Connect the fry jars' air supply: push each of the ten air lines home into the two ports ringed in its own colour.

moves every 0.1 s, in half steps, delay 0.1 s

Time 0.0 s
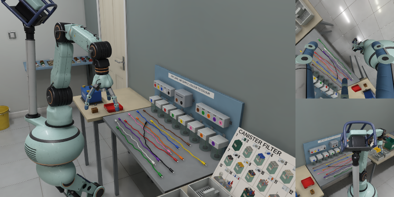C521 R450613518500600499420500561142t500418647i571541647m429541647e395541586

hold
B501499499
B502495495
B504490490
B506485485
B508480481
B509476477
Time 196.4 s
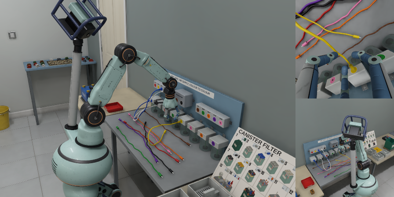C521 R538682621505600504551494586041t500472647i525514647m475514647e471568589

R481520520499462502500
R483522521499462502500
R482522518497462501500
R482522518497464501500
R484524519499464502500
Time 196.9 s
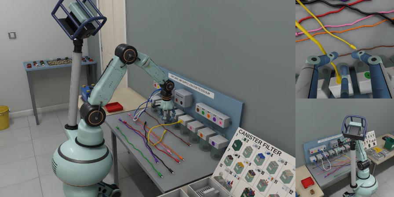C521 R533688626503600503517496598041t500472647i525514647m475514647e472570593

R485524517500462500500
R485524517498462499500
R485524517497462501500
R487528516499464502500
R489536513500468500500
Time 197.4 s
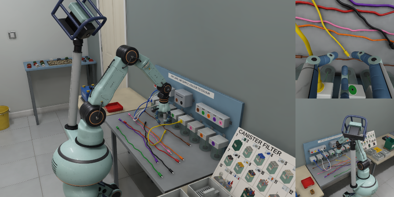C521 R528695631501600502481498598041t500472647i525514647m475514647e474573596

R490542511498472499500
R492544507498484499500
R496540504500496500500
R499526502
R500508500
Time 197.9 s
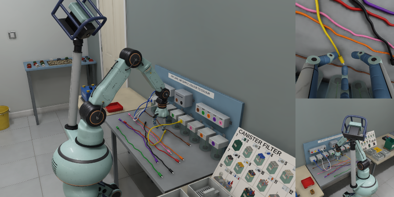C521 R526706633500600501465499594041t500472647i525514647m475514647e478577600

hold
hold
hold
R513500497500508500500
R524500492497516501500
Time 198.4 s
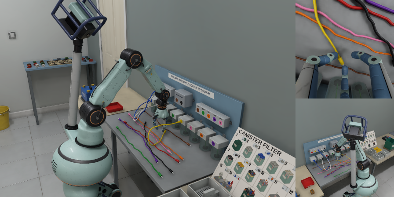C521 R527706633501600502467499594041t500472647i525514647m475514647e479578600

R527502491497518501500
R525502495497516501500
R513500497499510502500
R504500500500504500500
hold
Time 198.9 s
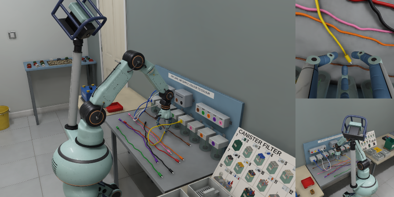C521 R532706632500600500479500598041t500472647i525514647m475514647e481580600

R498500499
hold
hold
Rt500505500i495498500m505497500
R502504501
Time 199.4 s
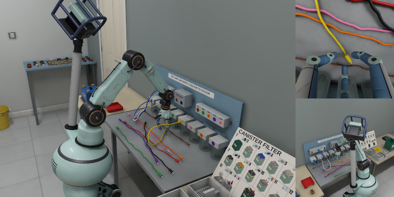C521 R532706632500600500479500598038t500473647i524513647m476514647e481580600

R503510499t500505500i495498500
R501512498t500510496i487493494m512493494
R501510498t500501499i498499499m502499499
R501510498t500498501i502501501m499501501
R503512499t500496502
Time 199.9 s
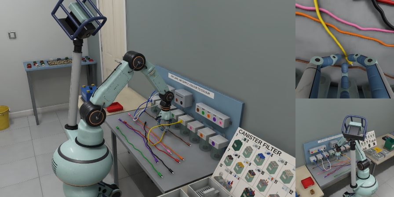C521 R532709631500600500479500598023t500479645i517510645m483510645e483581601

R500512500
R500512500
R500510500
R500510500
R500512500
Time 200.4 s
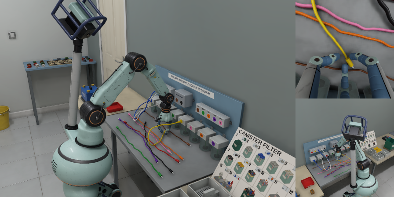C521 R533712631500600500479500598028t500478646i519511647m482511646e484583602

R500512500
R500512500
R500500500
hold
Rm499500500
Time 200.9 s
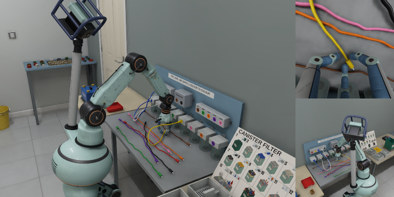C521 R533713631500600500479500598028t500478646i519511647m482511646e485584602

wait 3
Rt500503500i497498500m502499500
Rt500504500i496497500m504498500
R500502500t500504500i496497500
Rt500504500i496497500m504498500
Rt500504500i496498500m504498500
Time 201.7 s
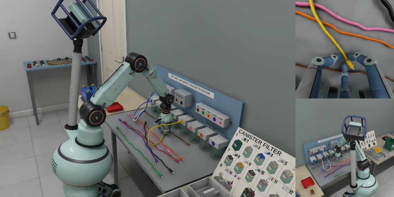C521 R533713631500600500479500598019t500482646i515509647m485509646e485584602

Rt500504500i496498500m504498500
Rt500504500i495498500m502499500
Rt500504500i500500499m499500500
Rt500504500i500501499
Rt500504501
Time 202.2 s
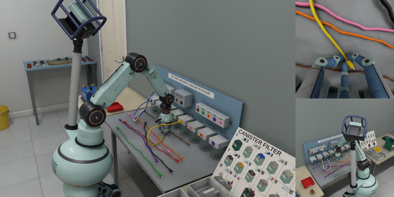C521 R533713631500600500479500598012t500489646i514507647m486508646e485584602

Rt500504500
Rt500505500
Rt500505500
Rt500505500
Rt500506500i500499500
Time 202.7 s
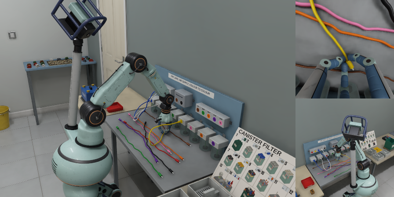C521 R533713631500600500479500598010t500495647i514510647m485508647e485583602

Rt500508495i490493495m511494495
Rt500524482i470481477m531483477
Rt500536467i458473455m541477457
Rt500537465i458473452m539479456
R500498500t500532472i462475462m533482467
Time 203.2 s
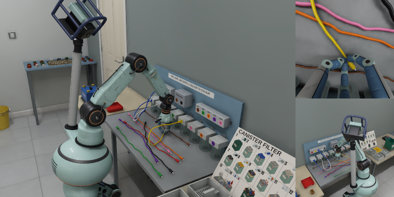C521 R533713631500600500479500598000t500499645i510509645m494503642e485584602

R498488499t500528478i466477469m529484475
R498474499t500529476i466477467m529483473
R498462499
R498456499
R498462499
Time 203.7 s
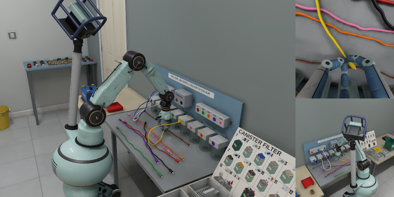C521 R532707631500600500479500598000t500498646i511509645m493503642e482581601

R500472500t500530476i465477467m530483472
R500486500t500530475i464477465m531483471
Rt500531474i464476464m532483470
Rt500532473i463476463m532482469
Ri463476462m533482468
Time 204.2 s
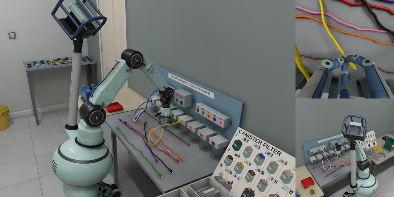C521 R532702631500600500479500598000t500498646i511509645m494503642e479577599

Rt500533471i462475460m533481466
Ri461475459m534481465
Rt500534470i461475458m534481464
Rt500534469i460474457m535480463
Rt500535468i460474455m535480462
Rt500536467i460474454m536480461
Rt500536466i459473453m536480460
Rt500537465i459473451m537479458
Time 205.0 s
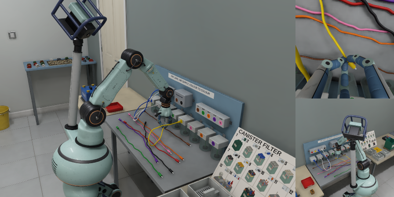C521 R532702631500600500479500598000t500498646i510509645m494503642e479577599

Rt500537464i458473450m537479457
hold
hold
hold
R496478503500502500500
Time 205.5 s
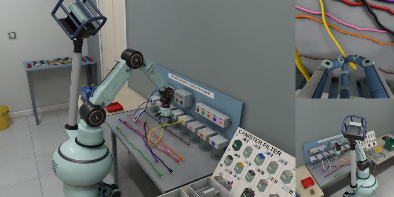C521 R532702631500600500479500598000t500498645i510509645m494503642e479577599

R490454506502504501500
R484434519502512501500
R481420533501522503500
R479412546501526503500
R478410552503526504500
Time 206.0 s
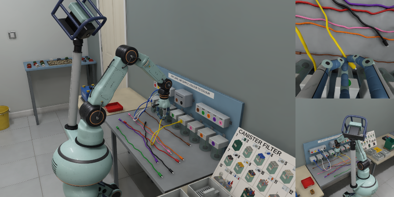C521 R528683638499600501494499600000t500498645i510509645m494503642e470570596

R477410555503526504500
R478414554503526504500
R476418557503528504500
R474422565504528502500
R469436574504526502500
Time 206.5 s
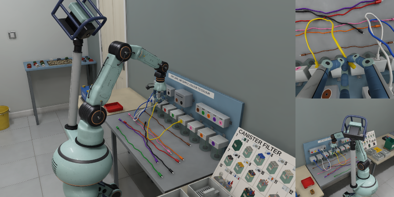C521 R521660654498600505520496598000t500498645i510509645m494503642e462566596

R465448583503526504500
R462466589503526504500
R462476593504526502500
R461484595504526500500
R460490598506528501500
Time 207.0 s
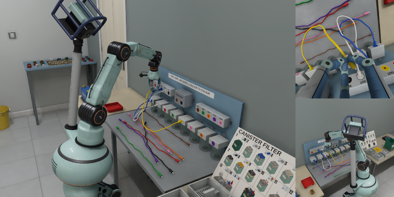C521 R510650679498600508544494590000t500498645i510509645m494503642e461569605

R461498597505528503500
R468506596504526502500
R491526585504524500500
R516542566504520500500
R529538544503512499500
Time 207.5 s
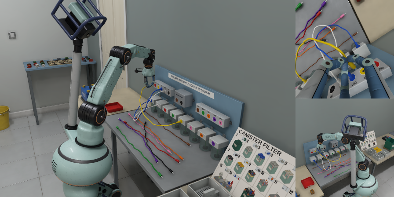C521 R505655702500599511563491577000t500498645i510509645m494503642e463580620

R531522522
R519510507
R506502501502500501500
R500500500
hold
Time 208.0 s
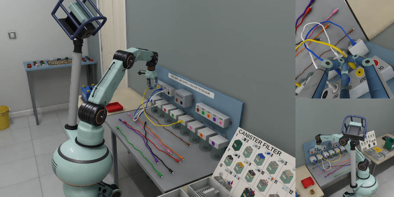C521 R509658705500599512565491576000t500498645i510509645m494503642e466584623

hold
R500500500
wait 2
R502500501
R504498504
R508496506499502502500
R510496507
R508498506499500502500
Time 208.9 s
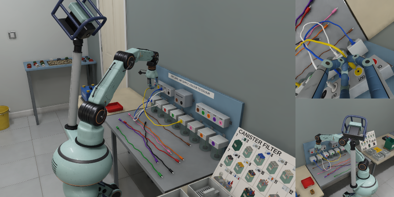C521 R511657707499599512565491575000t500498645i510509645m494503642e467586625

R508498506499500502500
R509500504497500501500
R509502504
R510504503
R508504502
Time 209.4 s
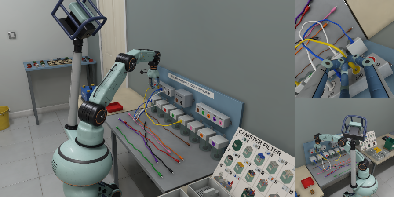C521 R513658708499599510565493576000t500498645i510509645m494503642e468590627

R508504502
R505502503
R505500503
R507498504
R509500504
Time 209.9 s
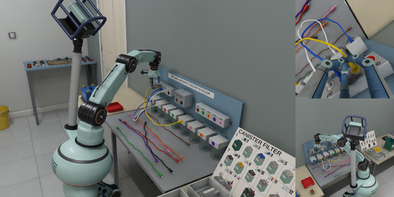C521 R514658708498599510565493576000t500498646i510509645m494503642e469592628

R510500507
R513500509
R516500508
R518502509i458474449
R500502500
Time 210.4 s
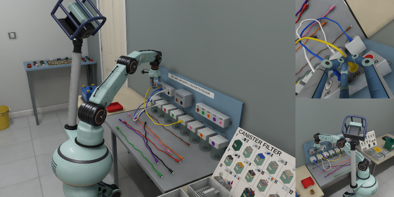C521 R515658709498599510565494576000t500497646i510507646m494501642e470595630

Rt500539463
hold
hold
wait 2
R504502500
R509502500502500501500
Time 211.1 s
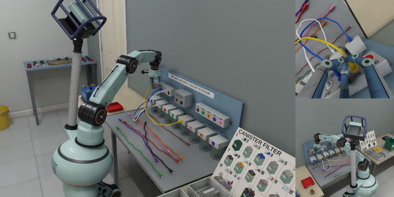C521 R515658709499599510565493576000t500498646i510508645m494502642e470593629

R513502502
R513500504
R516502508
R520502510
R522502509
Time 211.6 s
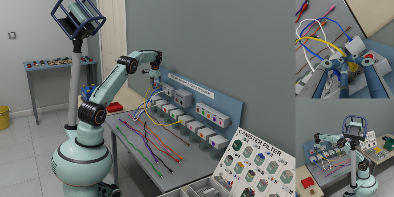C521 R516658709498599511565493576000t500497646i510507646m494501642e471594630

R524502510
R524504510
R528504512
R529506510t500541462i459477450m537483457
R506506501t500542461
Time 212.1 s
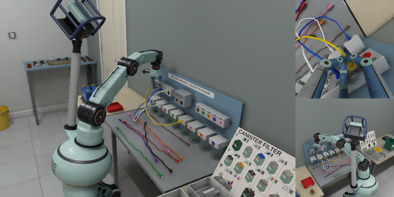C521 R517657710498599511565493575000t500494647i509503645m494498642e472598631

hold
Rt500542462
hold
R510504503499500502500
hold
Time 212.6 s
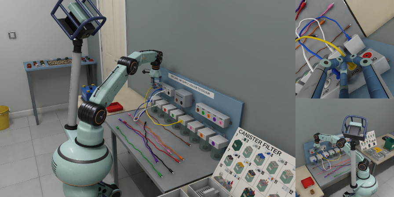C521 R517657710498599511565493575000t500494647i508503645m495499642e471596630

R507504499t500539466i462480456m534484462
R500504496t500520484i477488479m519493483
R493502492t500491498i503503498m493507501
R485502490t500478500i515510502m481513505
R479498487t500475501i517511503m479515506
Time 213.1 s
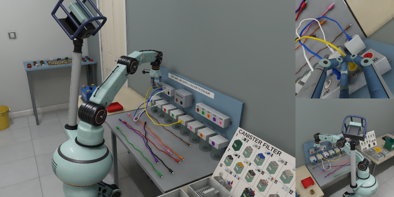C521 R516658709499599511565493575004t500491644i511507644m493502641e470592628

R478492487t500478501i515508502m479514505
R478482487t500493501i506503501m492505502
R479470485t500501500i501500500m500500501
R480460468499504502500t500504501i498499500m503498500
R484460438499510502500t500503500
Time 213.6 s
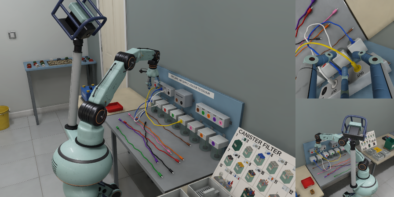C521 R510653705498599511566493575044t500470646i526515647m474515647e466583622

R491472415498518499500
R501488400498522499500t500501500
R508504394497524501500
R514510397496524503500
R514514395497524501500
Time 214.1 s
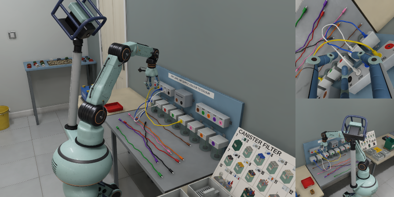C521 R510649680500599510578494562041t500472647i524514647m475514647e460568603

R513516394496524500500
R513518394496524500500
R515524398497524501500
R514530402497524501500
R514532402496524500500
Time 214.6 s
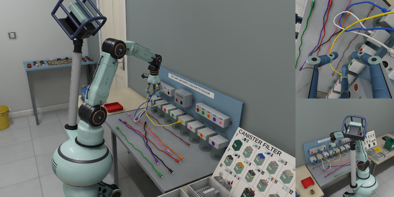C521 R515654651501600509590495543040t500472647i524514647m475514647e455560588

R512534401496524500500
R512534401497524501500
R514534402497524501500
R514534400497524501500
R514534402497524501500
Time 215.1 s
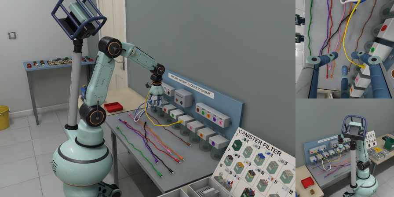C521 R518664624502600507598497521040t500472647i524514647m475514647e451558581

R512536401496524500500
R513534403496524500500
R514534402496524503500
R514536400496524503500
R514536400497524501500
